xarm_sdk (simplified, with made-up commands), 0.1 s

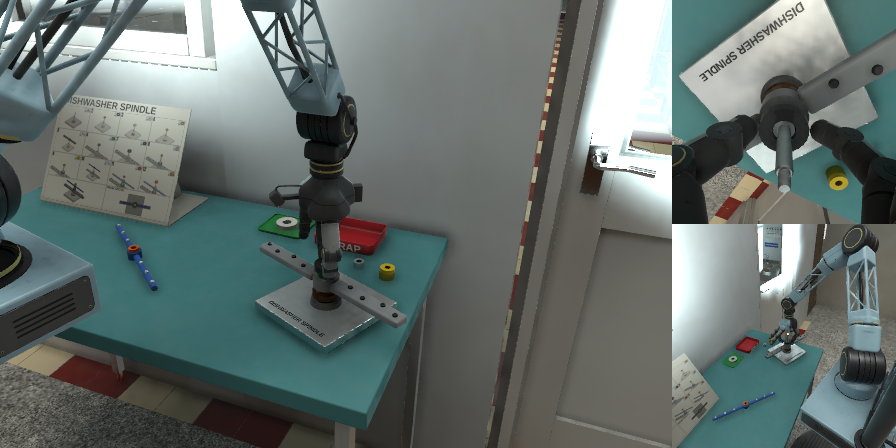R 567 -231 115, 0 0 -100, 71 71 0, 48, tips 0 -36 175, 30 111 168, 0 35 178, -30 115 165. Camera -197 -793 669, 73 52 -45, 58 -81 1
arm.set_servo_cartesian([567.4, -230.8, 115.2, 179.8, -0.1, 134.9])
arm.set_gripper_position(266)
arm.move_thumb(0.0, -36.5, 175.4)
arm.move_index(30.3, 110.7, 168.3)
arm.move_middle(0.0, 34.5, 178.0)
arm.move_ring(-30.3, 115.3, 165.0)

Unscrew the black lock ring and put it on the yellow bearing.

arm.set_servo_cartesian([567.4, -230.7, 115.3, 179.8, -0.1, 108.9])
arm.set_gripper_position(271)
arm.move_thumb(0.0, -36.6, 175.3)
arm.move_index(30.3, 120.7, 160.3)
arm.move_middle(0.0, 34.7, 177.9)
arm.move_ring(-30.3, 122.7, 158.5)
